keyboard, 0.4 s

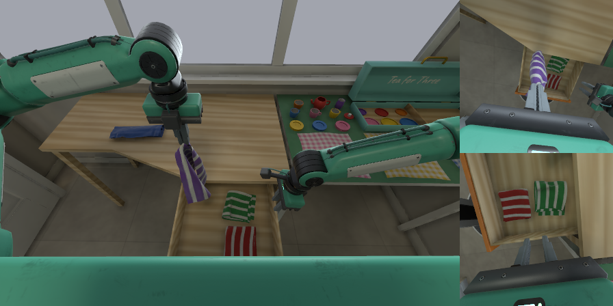R 156 584 242, -20 98 -3, 0 3 100, 25. L -116 345 312, 0 100 0, 100 0 0, 2. Base. Head 0 52. Camera 1394, 0 79 61, 100 0 0

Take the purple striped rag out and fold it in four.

-
